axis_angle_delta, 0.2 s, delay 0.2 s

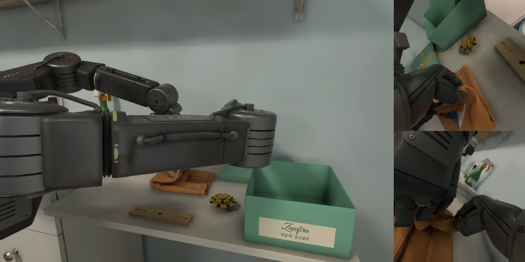R 575 -110 72, -7 28 -96, 6 96 27, 2, tips 14 35 102, 17 49 104, 3 51 105, -10 47 103, -23 48 91. L 476 -136 71, -6 32 -95, -41 85 31, 1, tips 13 -35 103, 17 -49 104, 3 -48 104, -10 -45 103, -24 -46 92. Base. Camera -58 -512 326, 84 50 -22, 50 -86 -2

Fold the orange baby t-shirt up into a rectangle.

right position: 0.4 -1.2 -1.4; rotation: 0.92 0.25 -0.31 1.5; gripper: 0.0; thumb: 0.0 0.6 -0.2; index: 0.0 -0.6 -0.2; middle: 0.0 -0.3 -0.1; ring: 0.0 0.0 0.0; little: 0.0 0.0 0.0
left position: 0.4 -1.2 -1.3; rotation: 1.00 0.04 0.03 2.2; gripper: 0.0; thumb: 0.2 -0.9 -0.3; index: 0.0 0.6 -0.2; middle: 0.0 0.2 -0.1; ring: 0.0 0.0 0.0; little: 0.0 0.0 0.0
base: 0.0 0.0 0.0
